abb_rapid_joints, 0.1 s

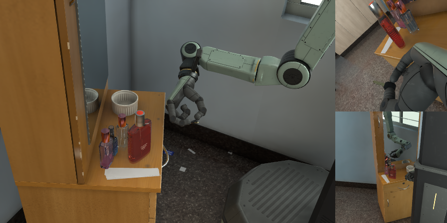R joints -24 8 82 61 -102 -9, 303 334 182, -90 18 -40, 30 92 -26, 7, tips 23 37 129, 24 72 131, 8 54 76, -14 52 67. Torso joints 482. Camera -312 1089 967, 55 -57 -61, -69 -72 5
MoveAbsJ [-23.5,8.0,82.0,60.8,-102.4,-9.1], vmax, fine, tool0;
g_MoveTo 6.7;
Set_thumb [23.2,36.8,128.6];
Set_index [24.0,71.5,130.6];
Set_middle [8.1,53.7,75.7];
Set_ring [-14.2,51.9,67.4];
Set_torso [481.6];

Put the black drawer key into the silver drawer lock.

MoveAbsJ [-21.9,4.5,83.2,61.9,-100.0,-3.0], vmax, fine, tool0;
g_MoveTo 0.0;
Set_thumb [23.5,41.8,125.9];
Set_index [25.0,66.2,127.7];
Set_middle [8.1,53.8,75.6];
Set_ring [-14.3,52.0,67.4];
